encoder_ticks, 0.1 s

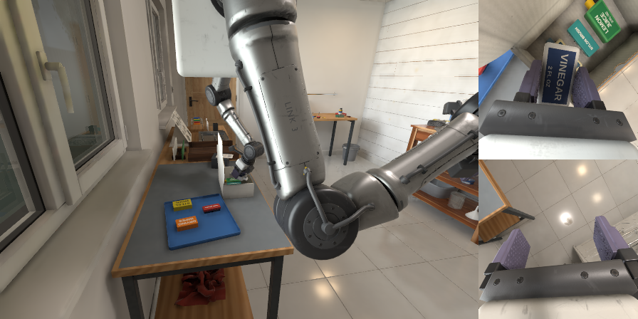R joints 11 15 -6 112 49 -96 124, 469 -176 412, 23 57 -79, 97 -23 11, 94. L joints -25 51 -38 98 23 -80 -1, 58 440 132, -40 37 -84, 69 73 0, 46. Torso joints 698. Base. Camera 16 -618 605, 4 94 -35, 100 -4 2
2174,2221,1983,3327,2609,954,3463,94,1764,2632,1612,3165,2314,1140,2041,46,698,0,0,2048

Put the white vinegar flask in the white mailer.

2174,2221,1983,3327,2608,954,3463,94,1746,2651,1666,3128,2403,1173,2062,43,698,0,0,2048
